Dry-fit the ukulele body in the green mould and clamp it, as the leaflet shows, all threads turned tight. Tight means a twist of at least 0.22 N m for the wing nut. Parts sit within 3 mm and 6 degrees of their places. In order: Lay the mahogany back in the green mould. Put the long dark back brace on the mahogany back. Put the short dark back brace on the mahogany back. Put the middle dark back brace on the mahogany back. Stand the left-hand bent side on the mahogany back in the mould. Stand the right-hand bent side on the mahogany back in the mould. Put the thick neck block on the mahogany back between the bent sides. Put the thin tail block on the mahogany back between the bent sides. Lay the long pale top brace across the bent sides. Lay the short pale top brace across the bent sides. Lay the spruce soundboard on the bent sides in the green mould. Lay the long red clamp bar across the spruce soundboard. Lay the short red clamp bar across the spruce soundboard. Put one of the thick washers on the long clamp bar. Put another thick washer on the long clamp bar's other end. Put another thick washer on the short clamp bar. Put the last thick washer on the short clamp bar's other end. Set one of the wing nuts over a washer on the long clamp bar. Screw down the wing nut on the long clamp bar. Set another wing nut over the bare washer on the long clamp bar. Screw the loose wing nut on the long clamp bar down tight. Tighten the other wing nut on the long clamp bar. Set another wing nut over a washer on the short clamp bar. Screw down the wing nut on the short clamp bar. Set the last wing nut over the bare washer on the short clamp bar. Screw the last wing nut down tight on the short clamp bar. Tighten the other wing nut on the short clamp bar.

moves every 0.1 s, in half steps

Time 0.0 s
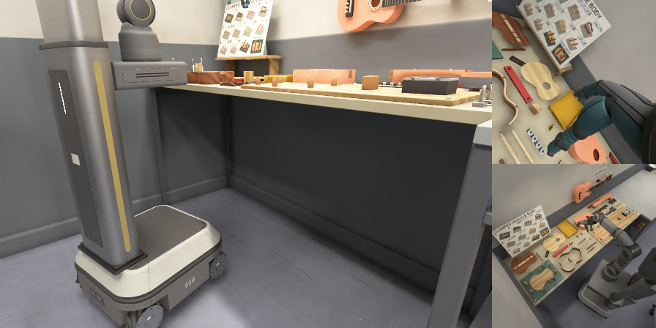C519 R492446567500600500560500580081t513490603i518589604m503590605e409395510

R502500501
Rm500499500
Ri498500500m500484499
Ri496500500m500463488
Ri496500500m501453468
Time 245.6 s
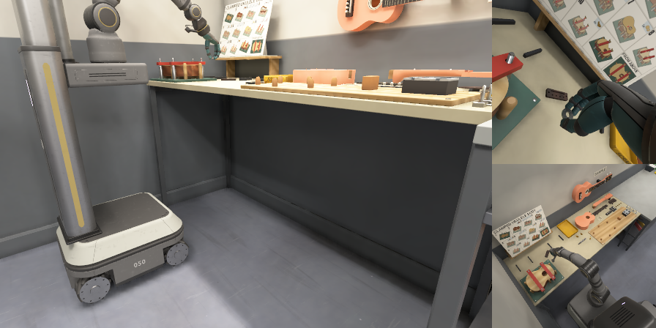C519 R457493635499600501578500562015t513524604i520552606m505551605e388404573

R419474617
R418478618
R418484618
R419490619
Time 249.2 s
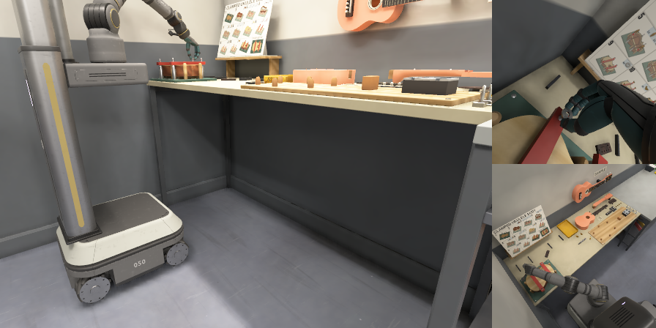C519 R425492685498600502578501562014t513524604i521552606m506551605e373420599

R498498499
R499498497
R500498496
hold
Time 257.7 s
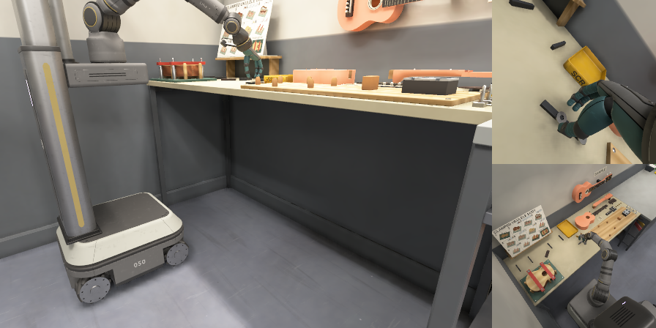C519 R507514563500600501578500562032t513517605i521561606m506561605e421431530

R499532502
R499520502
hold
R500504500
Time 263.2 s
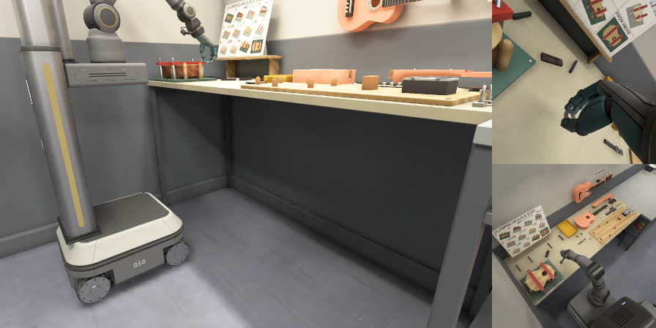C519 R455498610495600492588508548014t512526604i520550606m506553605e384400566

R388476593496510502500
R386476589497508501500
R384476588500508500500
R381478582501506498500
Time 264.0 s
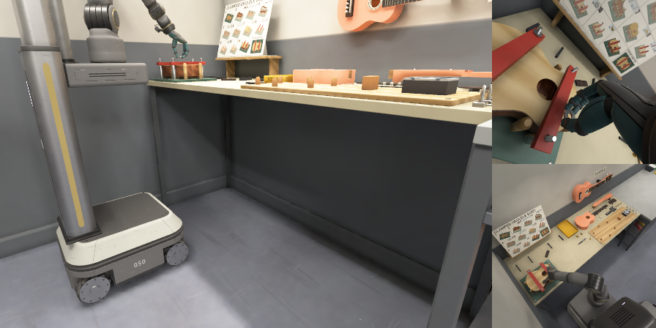C519 R415491639497600493591506541014t512526604i520550606m506553605e368398569

R372486567506502494500
R372490567508502495500
R377492565508502495500
R394496557
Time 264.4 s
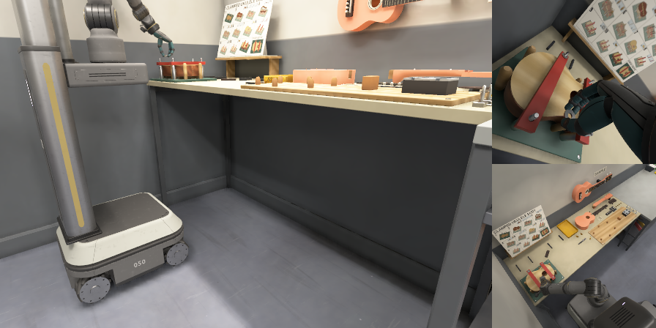C519 R394489650500600496592501540014t512526604i520550606m506553605e363399572

R418500546505500496500
R449502530
hold
R492500505
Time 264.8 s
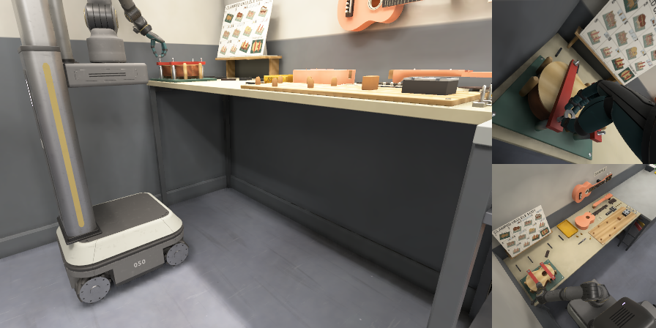C519 R386490655502600498592499540014t512526604i520550606m506553605e359401576

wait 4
R504500498
hold
R504498498
R504498498
hold
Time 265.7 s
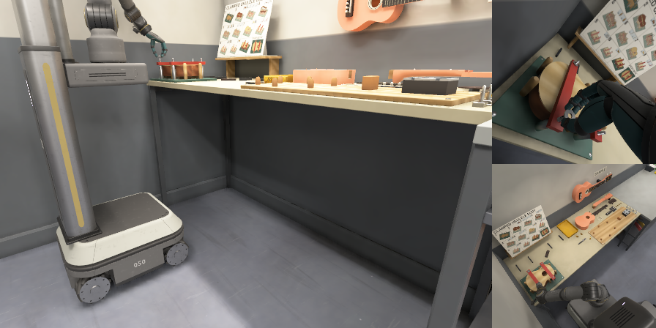C519 R386489655502600498592499540014t512526604i520550606m506553605e359401576

hold
hold
R502506501t502510497
R502514501
R503516502
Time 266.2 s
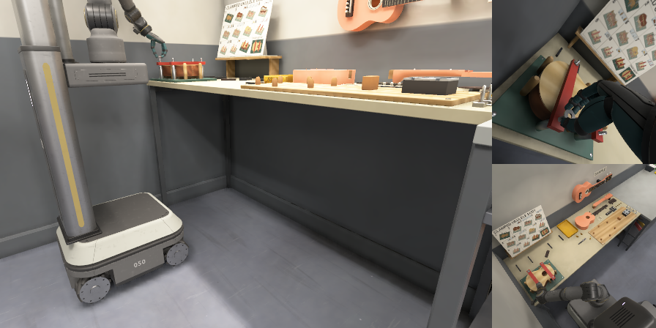C519 R386491655502600498592499540014t513526604i520550606m506553605e359401576

R503512499
R504508498499502502500
hold
hold
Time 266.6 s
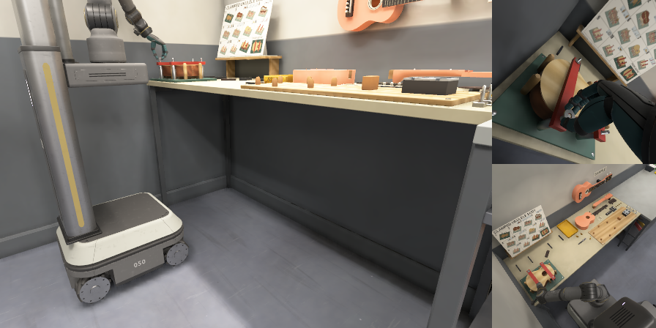C519 R386492655501600497592500539014t513526604i520550606m506553605e359402577

R503500499500500500500
R503498502
hold
R502498501
R500500500
R498500499
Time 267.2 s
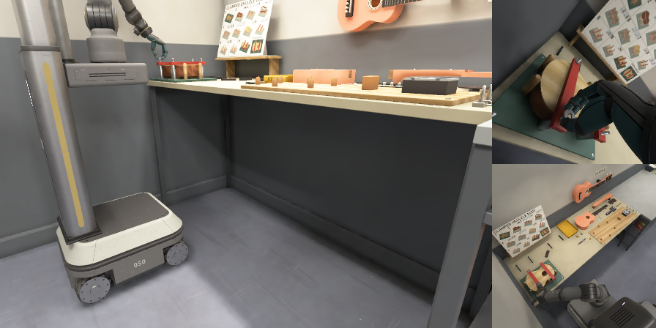C519 R386492655501600497592500539014t513525604i520550606m506553605e359402578

R499500497
hold
R502500497
hold
R503500499
R503502499t500510497m499495498
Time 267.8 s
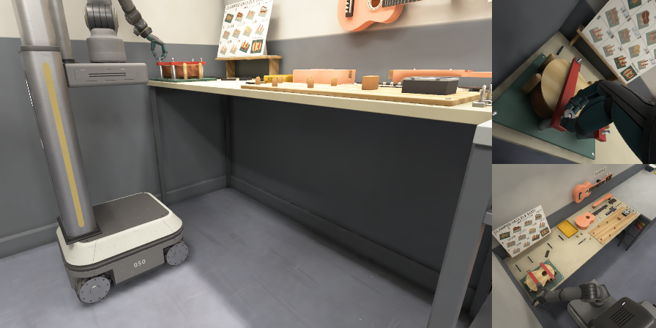C519 R386492655501600497592500539014t513526604i520550606m506553605e359402578

hold
hold
R503500499
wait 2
R503490499
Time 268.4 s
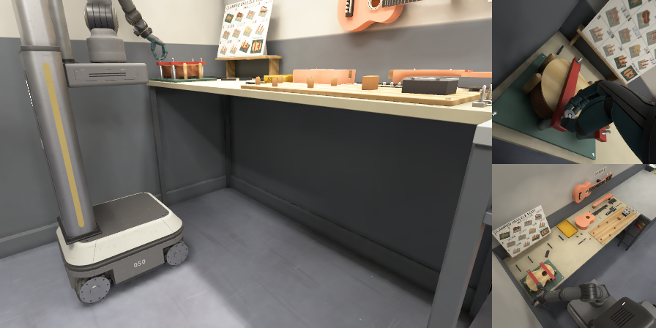C519 R386493655501600497592500539013t513526604i520550606m505553605e358402578

R503484499
R503482499
hold
hold
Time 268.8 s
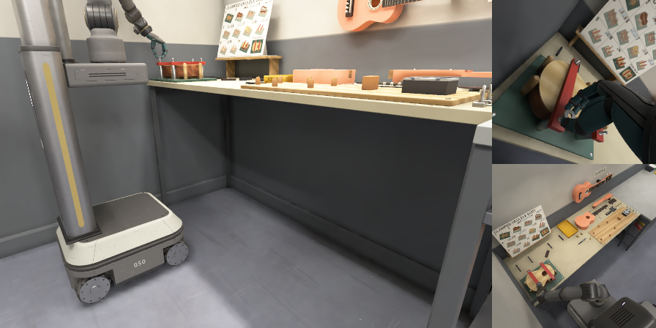C519 R386491655501600497592500539013t513526604i520550606m505553605e359402577

hold
hold
R500504500
R499508502
R499508502
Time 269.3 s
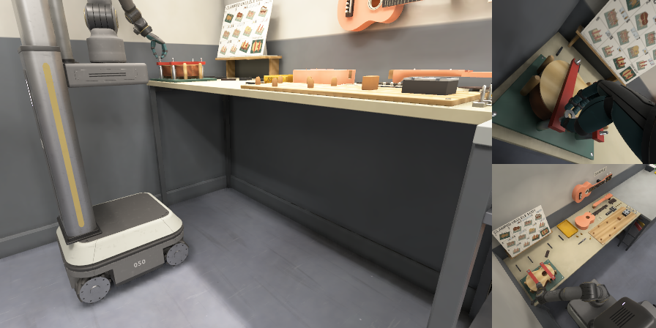C519 R386491655501600497592500539013t513526604i520550606m505553605e359402577

R500508500
hold
R504502498
Rt499510497
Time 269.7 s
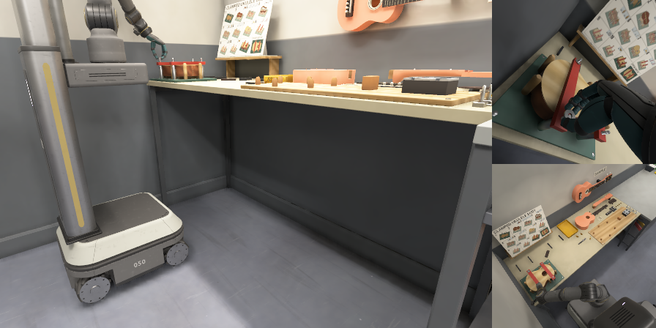C519 R386492655501600497592500539013t513526604i520550606m505553605e359402578

R504500500
hold
R502500501
R500500500
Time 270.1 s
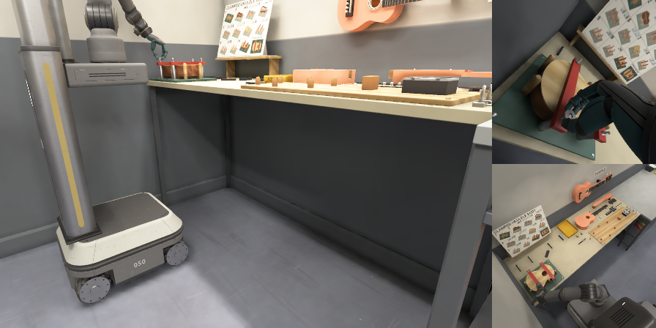C519 R386492655501600497592500539013t511526604i520550606m505553605e359402578

hold
R498500499
hold
R500500496t502510498i499495498m500494498
hold
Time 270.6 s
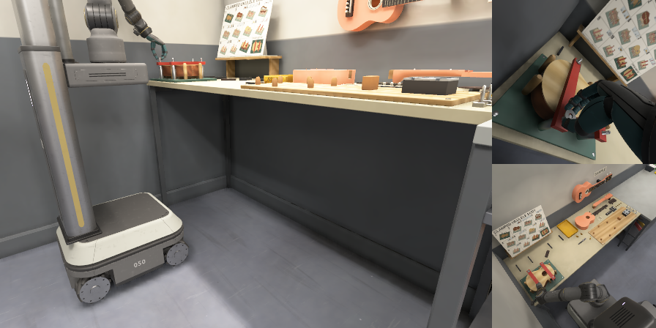C519 R386492655501600497592500539013t511526604i520550605m505554605e358402578

R504500498
hold
R502502501
hold
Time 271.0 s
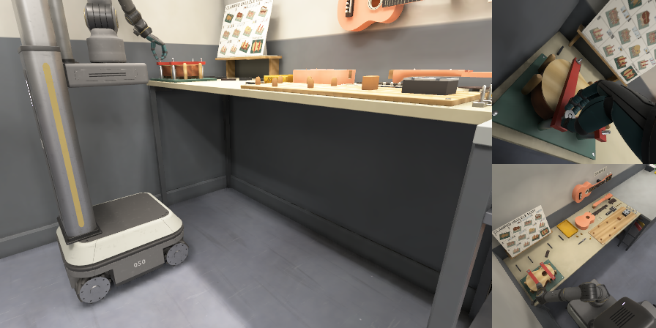C519 R386493655501600497592500539013t512525605i520550605m505553605e358402578

hold
R503500499
hold
hold
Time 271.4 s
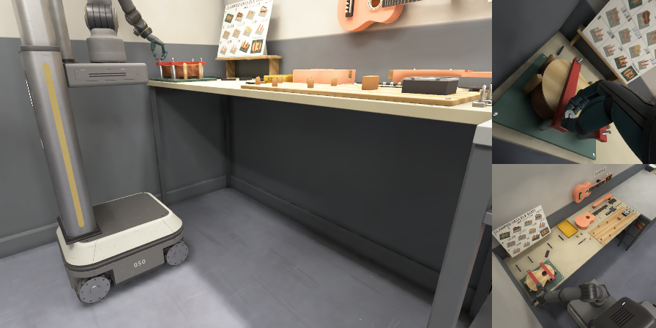C519 R386493655501600497592500539013t512525605i520549605m505553605e358402578

R503490499
R503482499
hold
hold
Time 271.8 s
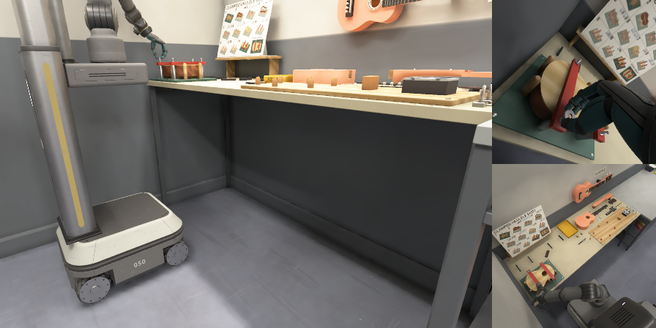C519 R386491655501600497592500539013t512525605i520549605m505553605e359402577

R501496498
hold
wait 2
R502502501
R501506503
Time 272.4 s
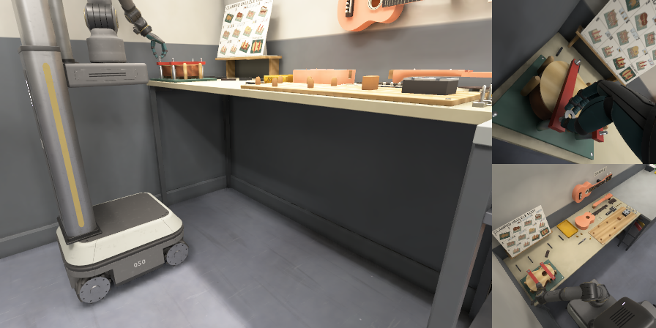C519 R386491655501600497592500539013t512525605i520549605m505553605e359402577

R501508503
R502508501
hold
R504502498
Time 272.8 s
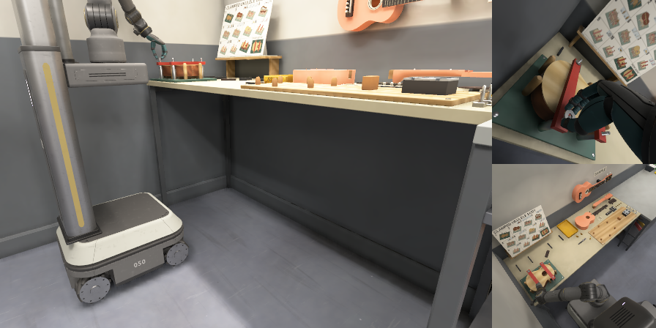C519 R386492656501600497592500539013t512525605i520549605m505553605e358402578

hold
R503500499
hold
R502500501
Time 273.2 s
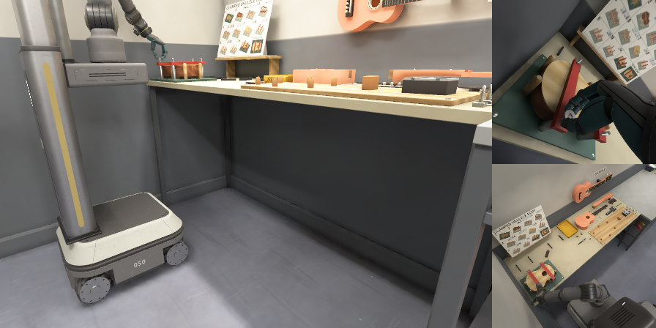C519 R386492656501600497592500539013t512525605i520549605m505553605e358402578

R500500500
hold
R498500499
R499500497
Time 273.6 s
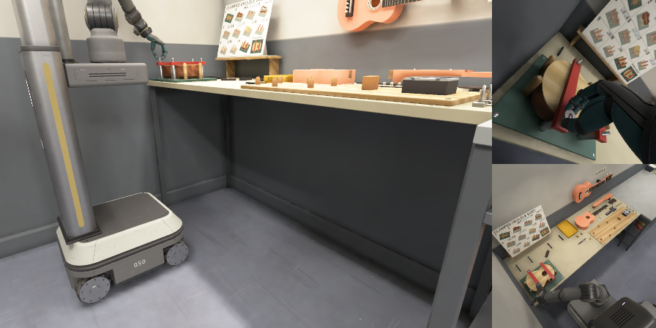C519 R386492656501600497592500539013t512525605i520549605m505553605e358402578

hold
R502500497
R504502498
hold
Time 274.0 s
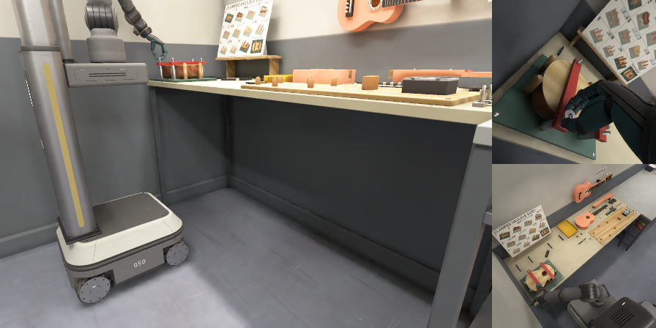C519 R385492655501600497592500539013t512525605i520550605m505553605e358402578

R504502500
R503502499
hold
hold
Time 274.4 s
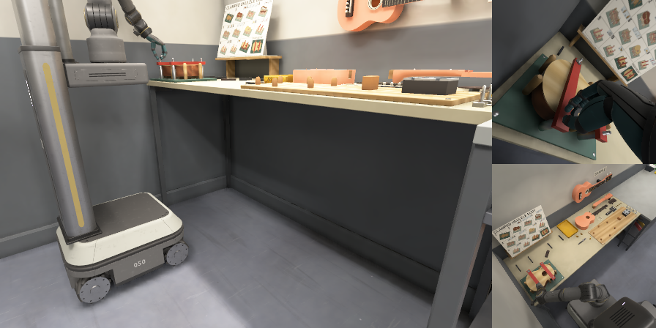C519 R386493655501600497592500539002t513532603i519546604m505549604e358402578

Rt501507498i500496499
Rt500502499i500498500m500499500
R503500499m500498500
hold
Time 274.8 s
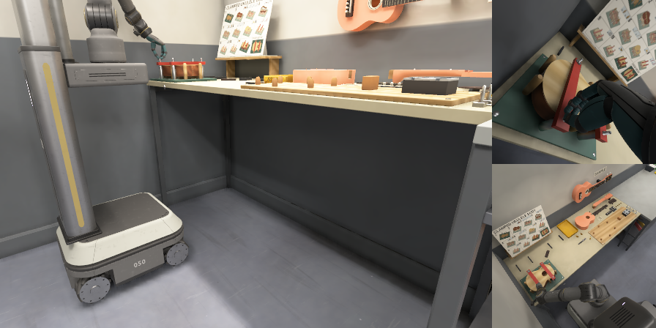C519 R386493655501600497592500539000t514534602i519544604m505549604e358402578

hold
R503498499t500502500i500499500
R501490498
R501484498t500503499m500498499
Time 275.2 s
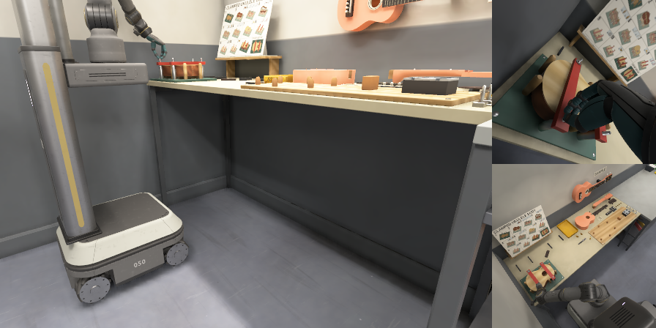C519 R386492655501600497592500539000t514534603i519544604m505548604e358402578

R501484498t500504499i500498500m500497499
Rt500502500m500499500
Rt500503499m500499500
R503498499t499496502i500500501m500502502
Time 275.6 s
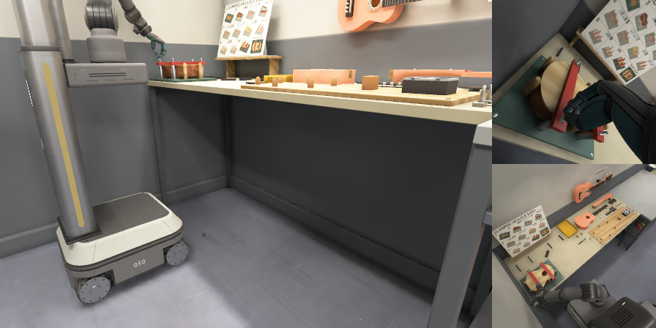C519 R386491655501600497592500539000t513535603i520543605m505546603e359402577

Rt499499502i500498501m500498502
hold
Rt500503500m500496500
Ri500497499m500499499
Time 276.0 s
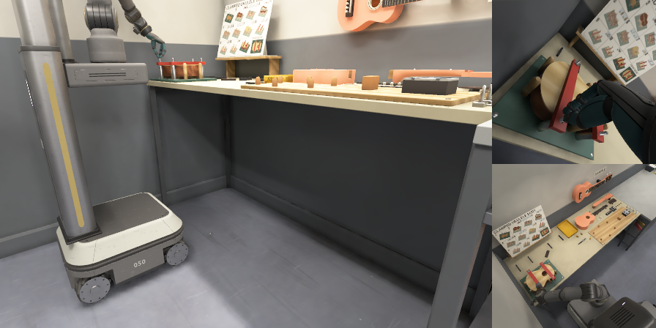C519 R386491655501600497592500539000t512534605i520542606m505544605e359402577

Rt501507497i499496498m500497498
Rt501511496i498494498m500496498
Rt501506498i499497499m500498499
R504488498t501503499i500499499m500500499
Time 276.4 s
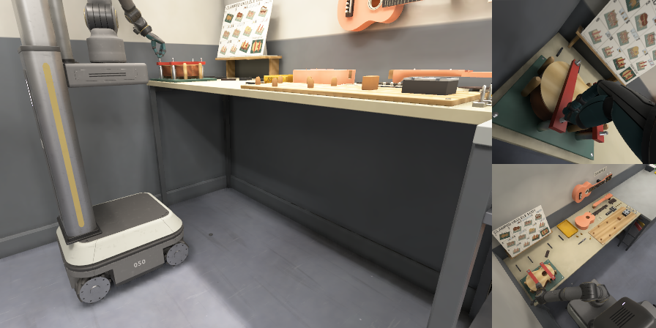C519 R386491655501600497592500539000t512536604i520541605m505543604e359402577

R506468494t501494501i501507501m500507501
R516456486500498500500t501485501i501517501m500514501
R530458471500496500500t500482501i500519501m500516501
R551468452500492500500t500487500i500514499
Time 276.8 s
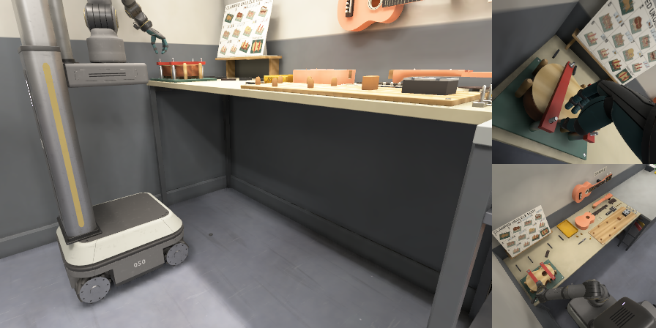C519 R387485654501600497592500540017t513524605i520553607m505555605e360400573

R574478430502488501500i500508499
R590486412502486501500
R600490402502486501500
R602492399499484502500
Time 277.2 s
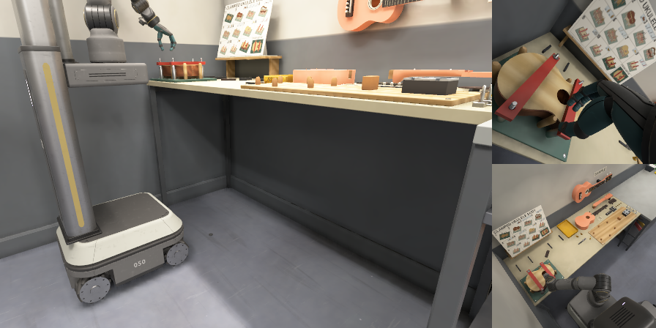C519 R402482639501600499588500547030t513518604i520561606m505561605e366396560

R604492397499484502500
R604492397502484501500
R604492397502484501500e523504409
R604492397502486501500e523508413
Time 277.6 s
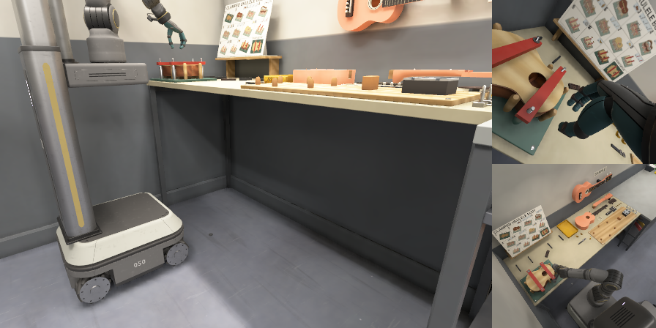C519 R419481622500600499583500555030t513518604i520561606m505561605e370395545

R602492399500486500500e524514419
R596492406500486500500e523516429
R581494423500488500500e521516440
R558496444500490500500e516512458
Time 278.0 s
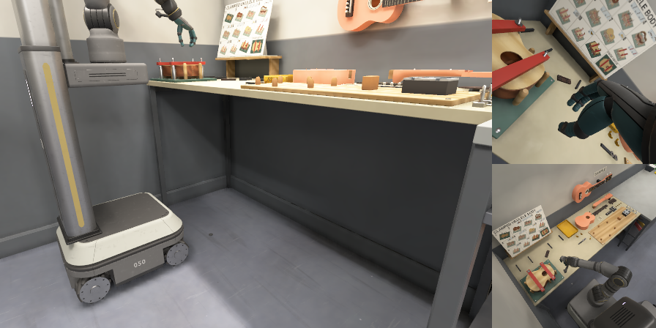C519 R433479608500600500579500562030t513518604i520561606m505561605e374398533

R533498469
hold
hold
hold
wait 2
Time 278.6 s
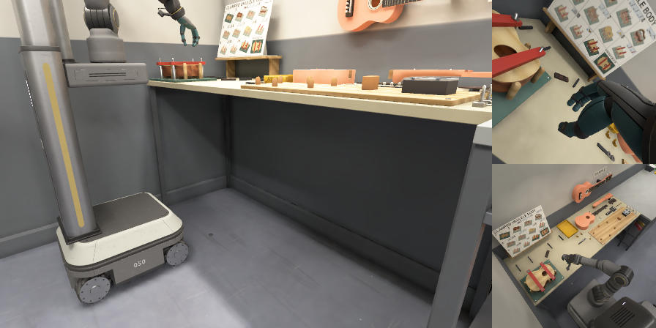C519 R436479605500600500578500563030t513518604i520561606m505561605e375398530

hold
R500500500
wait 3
B497498500
B487493500
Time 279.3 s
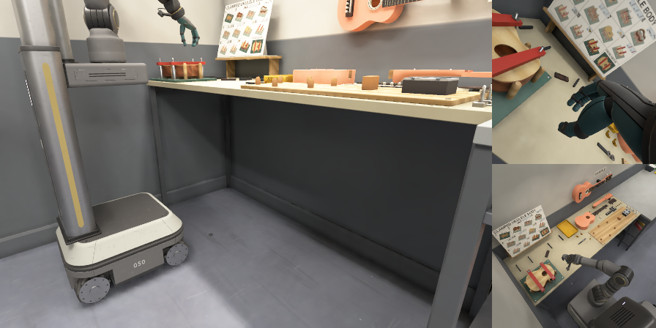C519 R436479605500600500578500563030t513518604i520561606m505561605e375398529

B473486499
B461479499
B453475499
B450473499
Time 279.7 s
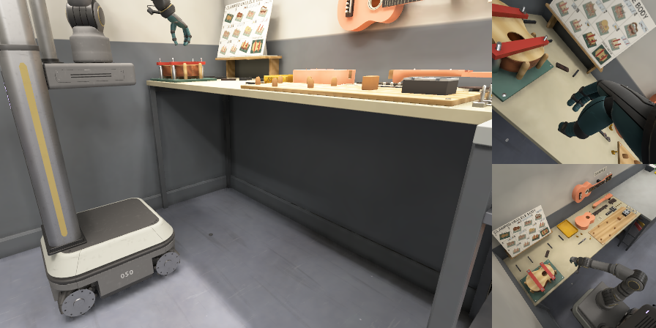C519 R428479586500600500578500563030t513518604i520561606m505561605e368398514

R500500500 B451474499
B458477499
B468483500
B482490500
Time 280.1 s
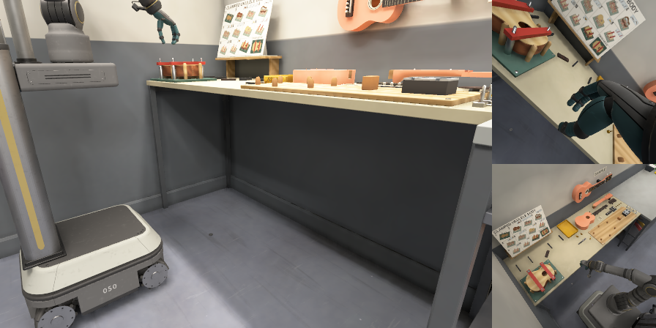C519 R420479568500600500578500563030t513518604i520561606m505561605e360398495

hold
hold
hold
hold
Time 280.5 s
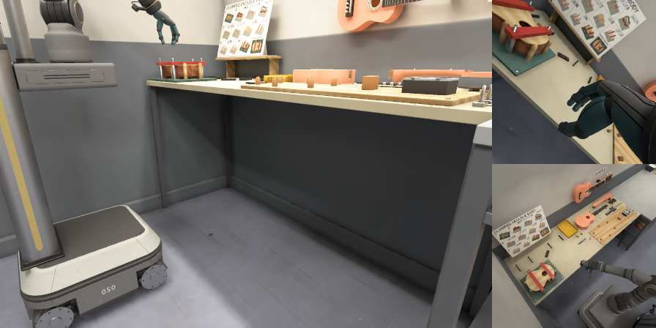C519 R421479568500600500578500563030t513518604i520561606m505561605e360398493

hold
hold
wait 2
R502506501e500506500
R502512501e500512500
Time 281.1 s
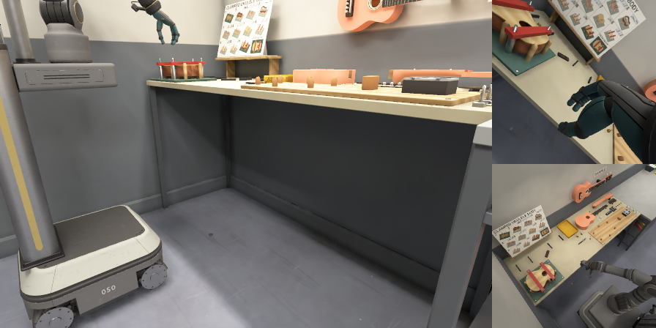C519 R421480568500600500578500563030t513518604i520561606m505561605e360398493

R502520501e500522500
R501528498e500530500
R501538498e499538497
R500546500e500546500
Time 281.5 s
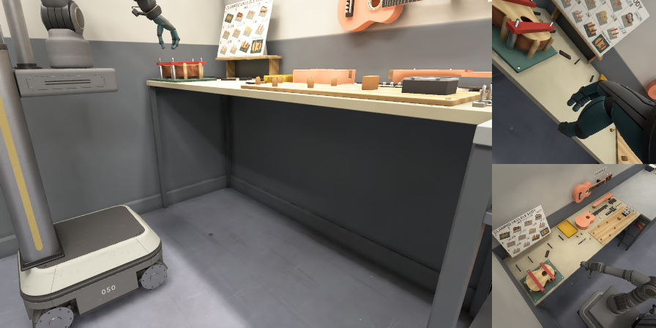C519 R421485568500600500578500562030t513518604i520561606m505561605e359403493

R502554501e501550503
R502562501e500552507
R502566501e499552509
R500564500e499554506
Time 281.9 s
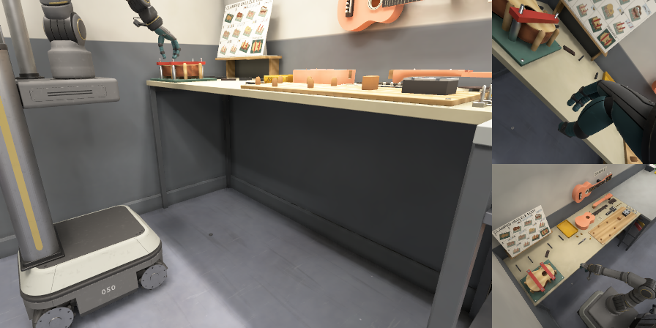C519 R421495568500600500578500563030t513518604i520561606m505561605e360411494

R500558500e499556502
R501558498e499556502
R503556499e500556500
R503556499e500556500
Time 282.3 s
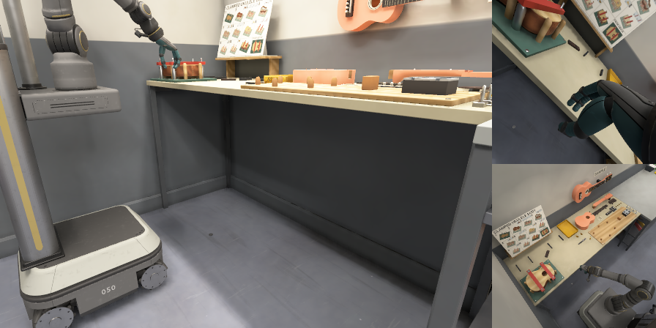C519 R421504568500600500578500562030t513518604i520561606m505561605e359420495

R502552501e501556498
R502554501e500556500
R500556500e500556500
R500556500e500556500
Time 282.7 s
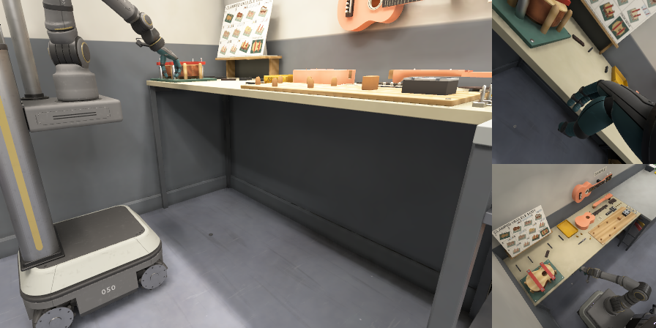C519 R421512568500600500578500562030t513518604i520561606m505561605e359429495

R500554500e501556498
R502552501e501556498
R502556501e500556500
R503556499e500556500
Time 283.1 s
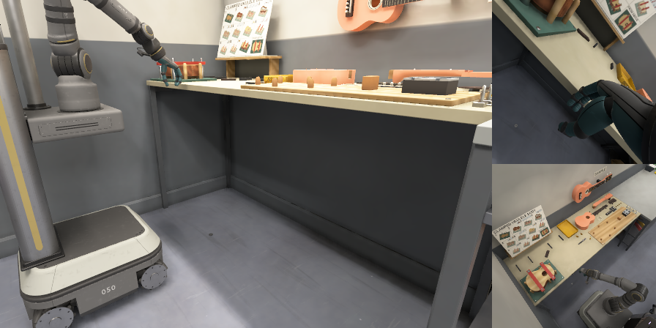C519 R421522568500600500578500563030t513518604i520561606m505561605e360438495

R501556498e500556500
R500554500e499556497
R500556500e500556500
R502556501e500556500
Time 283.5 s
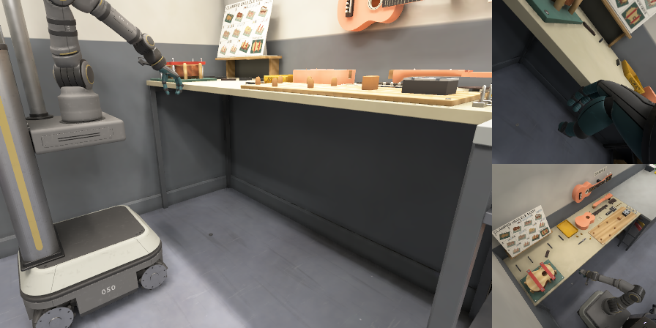C519 R420531568500600500578500563030t513518604i520561606m505561605e359447494

R502554501e500556500
R502556501e499556502
R500556500e500556500
R501554498e501556498
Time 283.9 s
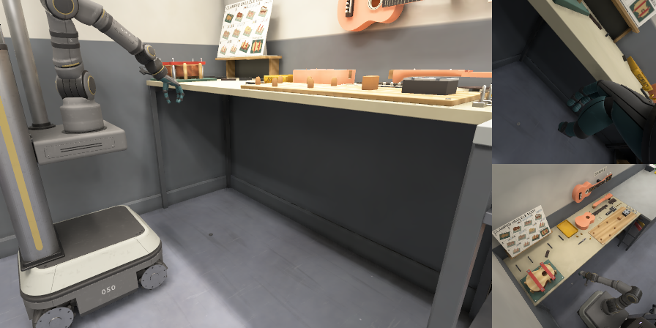C519 R421540568500600500578500563030t513518604i520561606m505561605e359456495

R501556498e500554500
R502554501e500554500
R502556501e499554502
R502556501e500556500
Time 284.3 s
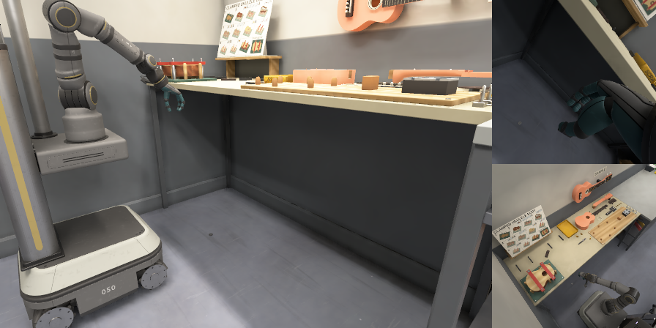C519 R421549568500600500578500562030t513518604i520561606m505561605e359465495

R500556500e500556500
R500554500e500556500
R500552500e499556497
R502554501e500556500
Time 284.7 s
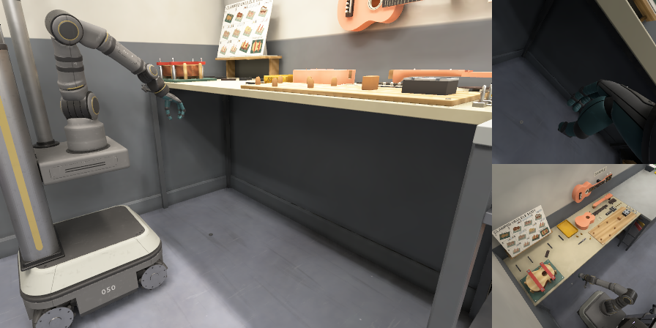C519 R420558568500600500578500563030t513518604i520561606m505561605e359474495

R503556499e500556500
R501556498e501556498
R500554500e500556500
R500554500e500556500
